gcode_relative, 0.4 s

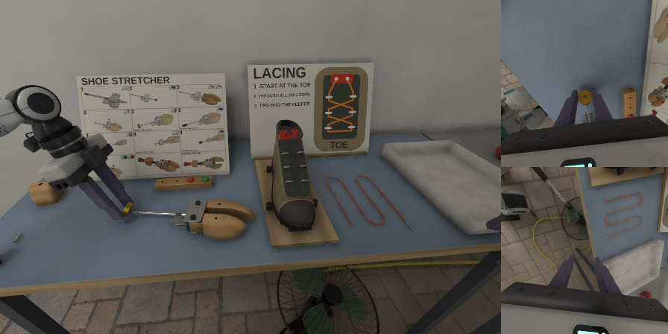R 387 -352 144, 32 -11 -94, 91 -22 34, 48. L 510 339 38, 0 -29 -96, 100 1 0, 33. Base. Head 4 36. Camera 158 7 426, 81 6 -58, 8 -100 0

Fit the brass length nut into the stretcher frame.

T2 G91 G1 X0.6 Y-7.5 Z-4.1 A0.0 B0.0 C0.0 S23.0
